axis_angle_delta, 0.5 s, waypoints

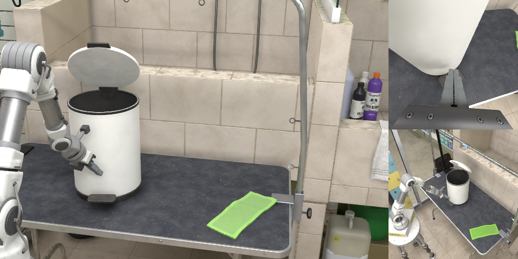R 426 365 146, 59 28 -76, 45 -89 1, 0. Camera -138 -988 906, 53 75 -39, 82 -57 2

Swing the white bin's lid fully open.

position: 0.2 0.6 12.9; rotation: 0.22 -0.88 0.41 6.7; gripper: 0.5
